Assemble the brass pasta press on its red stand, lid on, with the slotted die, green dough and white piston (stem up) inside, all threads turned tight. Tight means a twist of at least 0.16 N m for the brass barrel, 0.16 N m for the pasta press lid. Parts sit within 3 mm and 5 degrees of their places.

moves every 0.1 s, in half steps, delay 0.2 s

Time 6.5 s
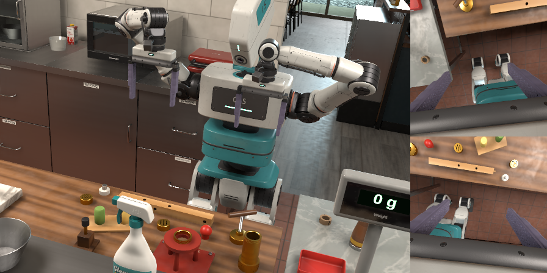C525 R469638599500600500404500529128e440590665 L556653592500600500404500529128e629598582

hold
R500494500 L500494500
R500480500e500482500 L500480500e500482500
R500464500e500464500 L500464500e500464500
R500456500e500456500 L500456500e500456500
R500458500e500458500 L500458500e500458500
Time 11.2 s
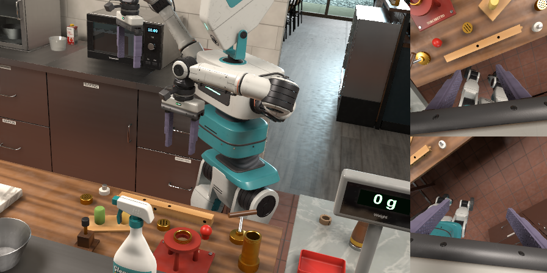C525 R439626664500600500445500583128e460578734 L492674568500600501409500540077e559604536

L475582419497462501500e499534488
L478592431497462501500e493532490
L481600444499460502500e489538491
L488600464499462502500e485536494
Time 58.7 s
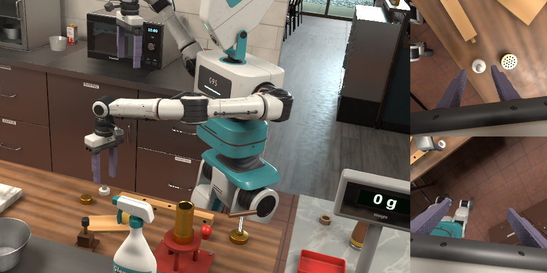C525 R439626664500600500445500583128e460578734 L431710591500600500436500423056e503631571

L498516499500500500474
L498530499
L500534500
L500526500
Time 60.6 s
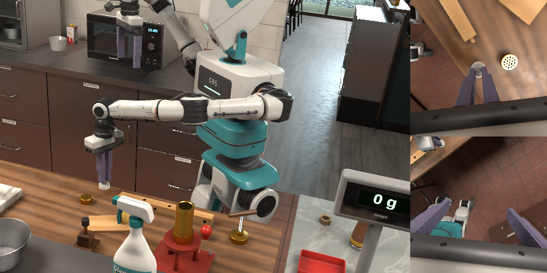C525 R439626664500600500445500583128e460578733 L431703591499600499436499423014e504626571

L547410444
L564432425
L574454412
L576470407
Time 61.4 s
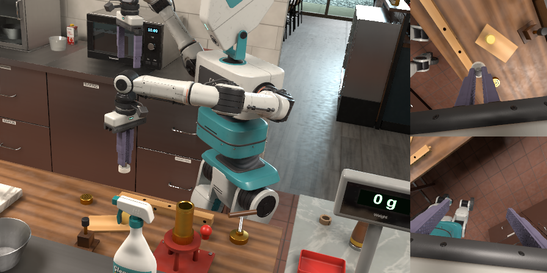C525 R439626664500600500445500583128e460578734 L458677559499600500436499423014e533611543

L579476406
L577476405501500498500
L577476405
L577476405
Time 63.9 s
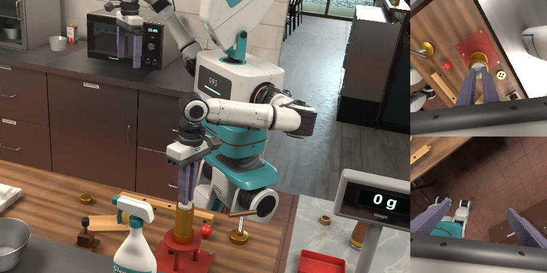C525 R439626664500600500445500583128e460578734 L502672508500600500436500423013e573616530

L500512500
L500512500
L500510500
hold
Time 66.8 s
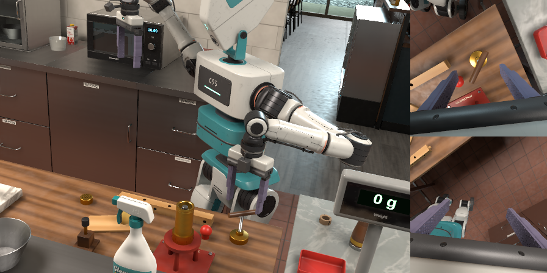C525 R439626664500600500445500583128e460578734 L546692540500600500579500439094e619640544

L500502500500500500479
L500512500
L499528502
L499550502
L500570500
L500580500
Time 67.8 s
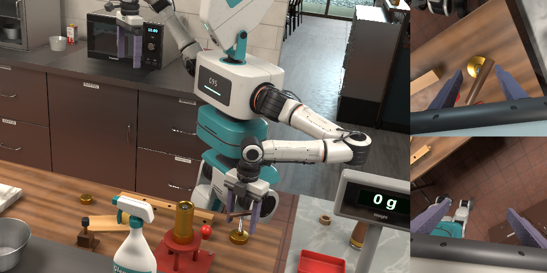C525 R439626664500600500445500583128e460578734 L546716540500600500579500439073e620639545

L500526500
L500512500
hold
hold
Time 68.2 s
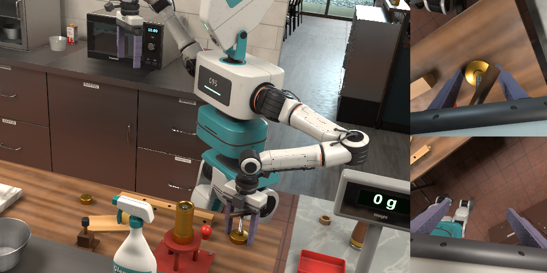C525 R439626664500600500445500583128e460578734 L546723540500600500579500439073e619639544

L500500500502500501460
L500500500502500501460
L500498500500500500460
hold
L500500500500500500460
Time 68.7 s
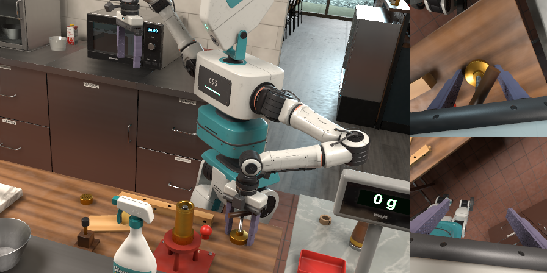C525 R439626664500600500445500583128e460578734 L546723540500600500579500439059e619639544

L500500500500500500490
L500500500500500500490
L500500500500500500490
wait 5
L500486500500492500500
L500468500500480500500
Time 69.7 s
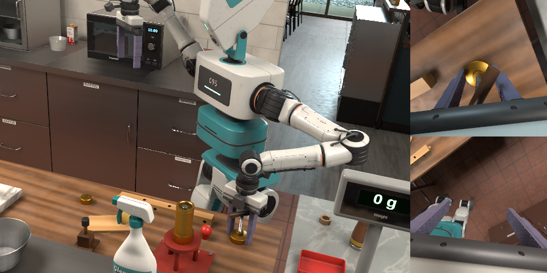C525 R439626664500600500445500583128e460578733 L546723540500600500579500439058e619639544

L500436500500460500500
L498408499500442500500
L498388499501430498500
L495380498501424498500
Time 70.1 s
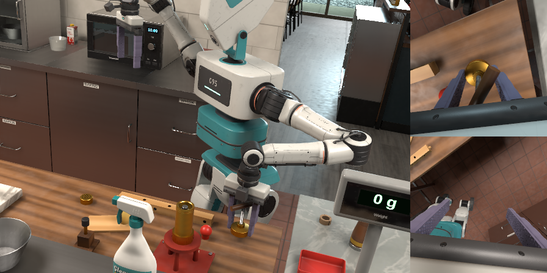C525 R439626664500600500445500583128e460578733 L546707540499600500595501470058e621640546

L480382487501420498500
L462390472501420498500
L436410456499420497500
L418434444498420499500
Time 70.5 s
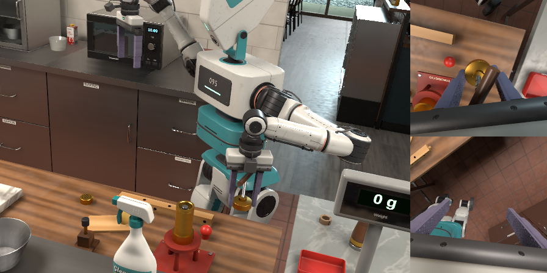C525 R440626664500600500445500583128e460578733 L542685537500600501597500523058e615635541

L407456434500420500500e411444465
L402470430499420502500e405444473
L400474429497420501500e402450480
L404476431496422500500e403460487
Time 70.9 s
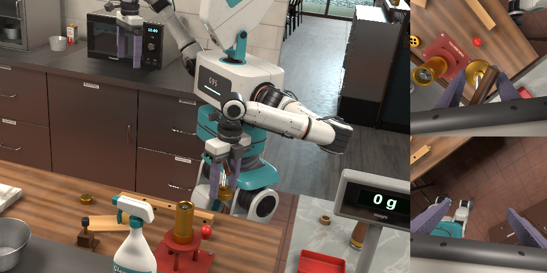C525 R439626664500600500445500583128e460578734 L519673521500600502561498579058e594623532

L417482441497432501500e413468494
L435488454497446501500
L461502470497464501500
L483514484497478501500
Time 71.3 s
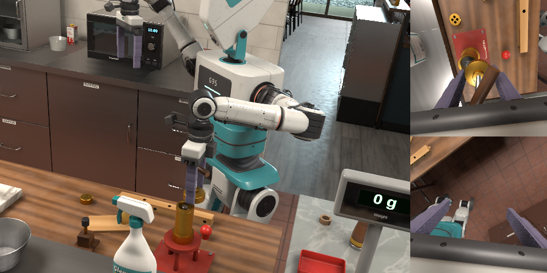C525 R439626664500600500445500583128e460578734 L504670510501600501521499598058e575616530

L496514494497490501500
hold
L500498500
hold
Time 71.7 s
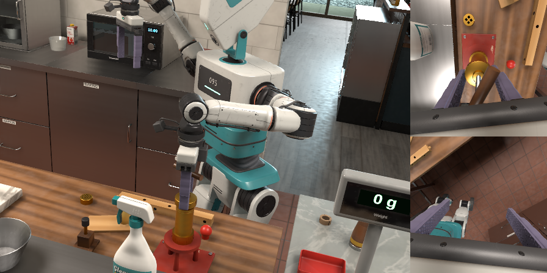C525 R439626664500600500445500583128e460578734 L502672508500600500511500599058e573616530

L500498500500498500500
L500500500500490500500
L500502500500484500500
L502506501500486500500
L502508501
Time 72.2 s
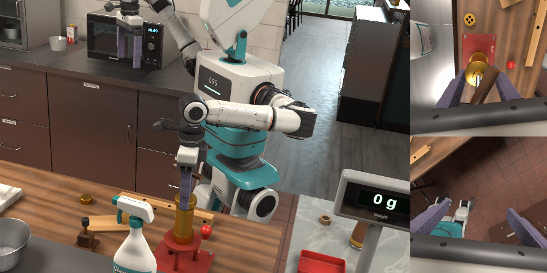C525 R439626664500600500445500583128e460578734 L502672508500600500506500600058e572616530

L500508500
L499508502
hold
L500500500
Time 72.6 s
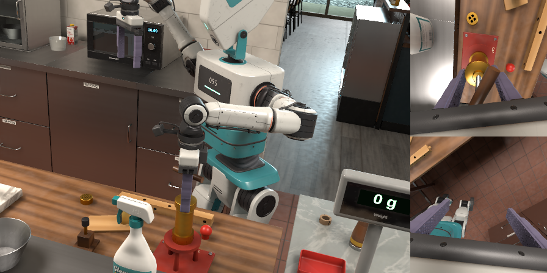C525 R439626664500600500445500583128e460578734 L502674508500600500502500600058e573617530

L500500500502500501500
hold
L500500500502508501500
L500500500502546501500
L500500500502586501500
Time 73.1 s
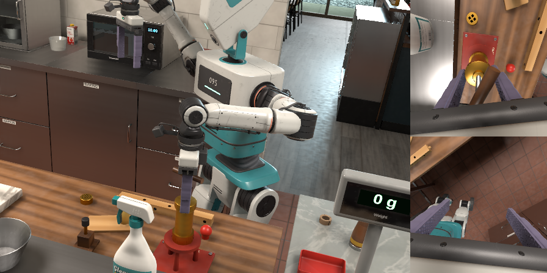C525 R439626664500600500445500583128e460578734 L502675508500600500504500600058e573617530

L500500500502604501500
L500500500502608501500e500500500
L500500500502608501500
L500500500500608500500
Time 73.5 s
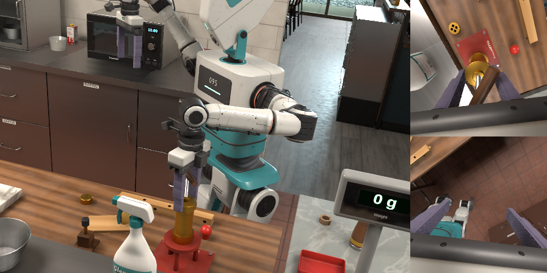C525 R439626664500600500445500583128e460578734 L502675508500600500570500572058e573618530

L500500500500608500500
L500500500500608500500
L500500500500608500500
L500500500500608500500e502500501
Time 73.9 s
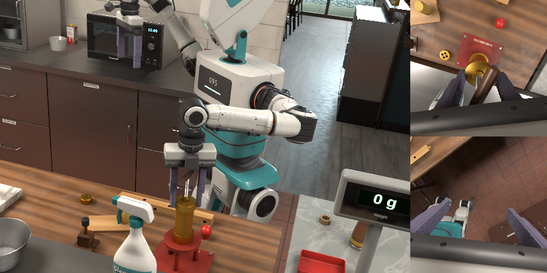C525 R439626664500600500445500583128e460578734 L502675508500600500600500497058e573619529

L498500499500610500500
L498500499500610500500
L498500499499608502500
L498500499499608502500e500498500
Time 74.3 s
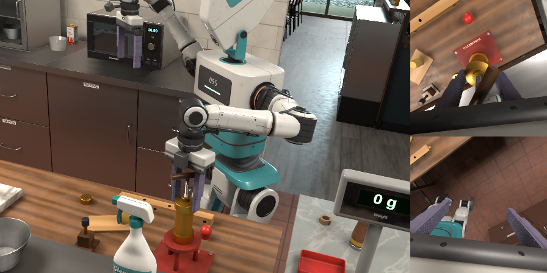C525 R440626664500600500445500583128e460578734 L502675508500600500557500418058e573620529

L498500499500608500500
L498500499502608501500
L498500499502608501500
L498500499502608501500
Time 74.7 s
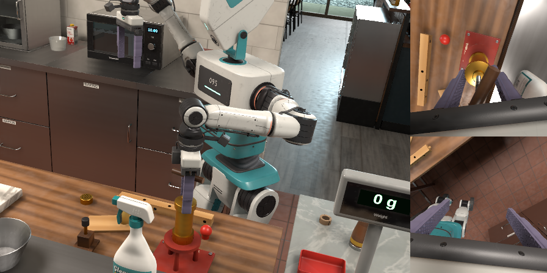C525 R440626664500600500445500583128e460578734 L502675508500600500479500402058e573620529

L498500499502610501500
L498500499502610501500e502498501
L499500502502608501500
L499500502502608501500
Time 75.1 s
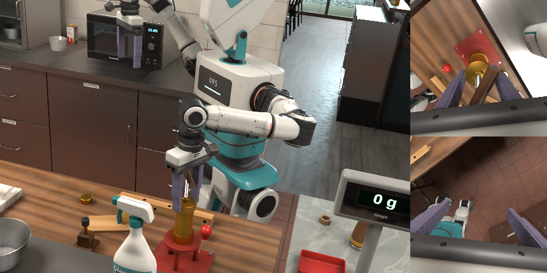C525 R440626664500600500445500583128e460578734 L502675508500600500419500441058e573621529

L499500502502608501500
L500500500500608500500
L500500500500608500500e502498501
L500500500500608500500
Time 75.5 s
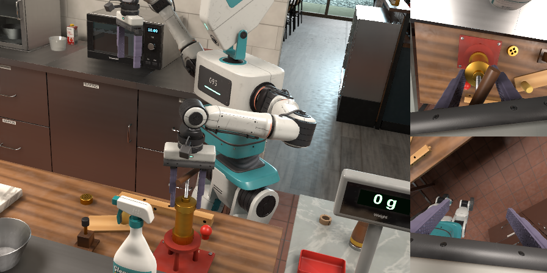C525 R439626664500600500445500583128e460578734 L502675508500600500402500519058e573622529

L500500500500610500500
L500502500500602500540
L500502500500564500540
L500502500500516500540
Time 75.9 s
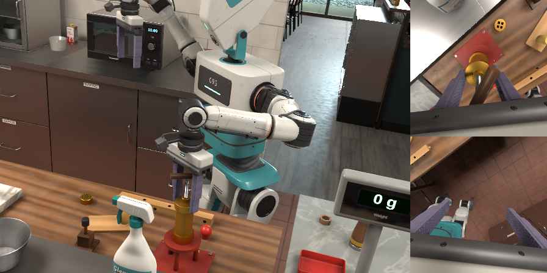C525 R439626664500600500445500583128e460578734 L502675508500600500451500587058e572622529

L500502500500458500540
L500502500500412500537
L500500500500394500500e504492502
L500500500500392500500
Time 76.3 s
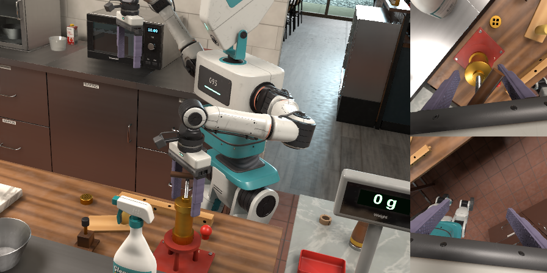C525 R439626664500600500445500583128e460578734 L502676508500600500428500569101e572623529

L500498500500392500500
L498500499500392500500
L498500499500390500500
L500500500500390500500
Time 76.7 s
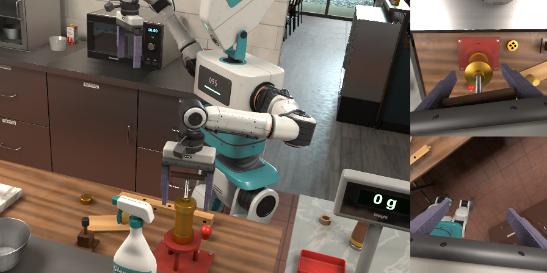C525 R439626664500600500445500583128e460578734 L502676508500600500400500494101e572622529

L502500501500392500500e504492502
L502500501500392500500
L500498500500392500500
L500500500500392500500
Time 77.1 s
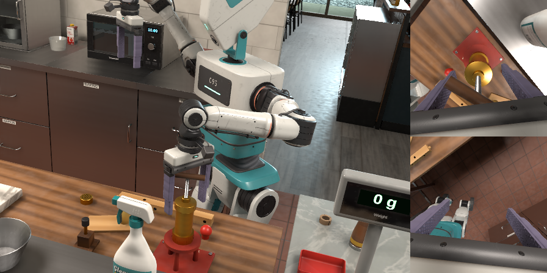C525 R439626664500600500445500583128e460578734 L502675508500600500446500416101e573621529

L498500499500392500500
L500500500500392500500
L500500500500392500500e502492501
L500500500500392500500
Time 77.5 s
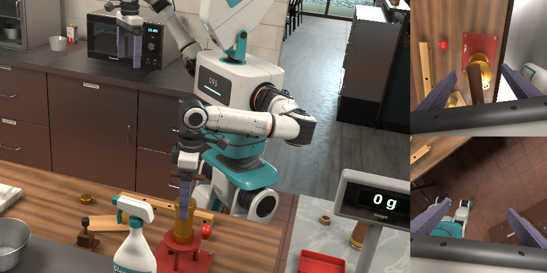C525 R439626664500600500445500583128e460578734 L502675508500600501515501401101e573621529

L500500500500392500500
L500502500500392500500
L500500500501392498500
L500500500501392498500e501492503
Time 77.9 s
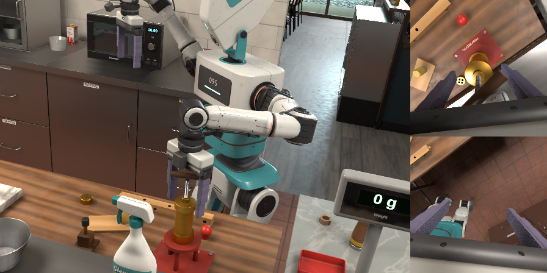C525 R439626664500600500445500583128e460578734 L502676508499600500588501453101e573620529

L500500500500392500500
L500498500498392499500
L500500500500392500500
L500500500500392500500
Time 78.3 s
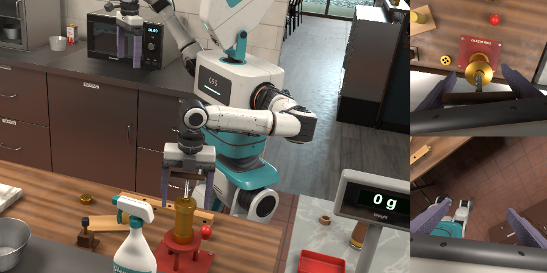C525 R439626664500600500445500583128e460578734 L502675508500600500597500523101e573619530

L500500500501392498500e501492503
L500500500501392498500
L500500500500390500500
L500500500500398500460
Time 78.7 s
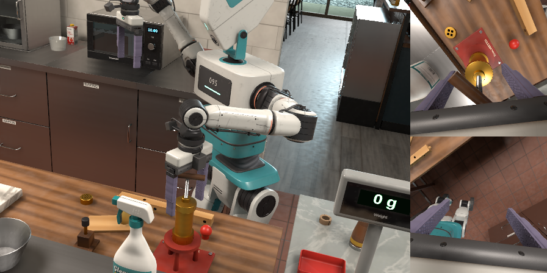C525 R439626664500600500445500583128e460578734 L502675508500600500549500587101e573618530

L500500500500438500460
L500500500500478500460
L500500500500496500460
L500500500500500500460
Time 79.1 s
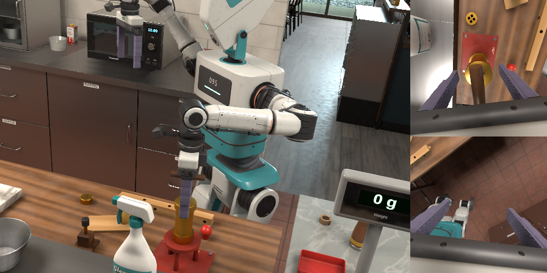C525 R439626664500600500445500583128e460578734 L502676508500600500502500600069e573618530

L500500500500500500460
L500500500500500500490
L500500500500500500490
L500500500500502500490
hold
L500500500500500500500
hold
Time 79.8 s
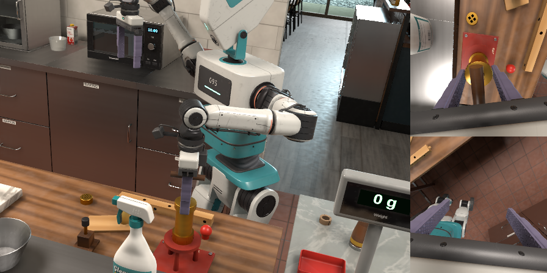C525 R439626664500600500445500583128e460578734 L502676508500600500502500600059e573618530

L500500500500508500500
L500500500500546500500
L500500500500586500500
L500500500500604500500e502498501
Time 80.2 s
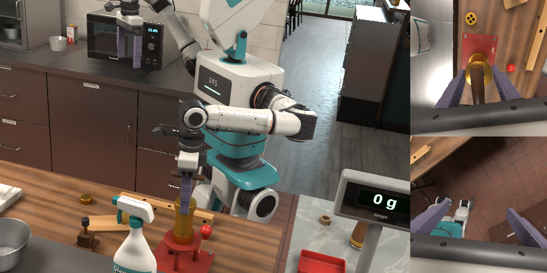C525 R439626664500600500445500583128e460578734 L502676508500600500517500599059e573618530

L501500498500608500500
L501500498500608500500
L501500498500608500500
L499500497500608500500
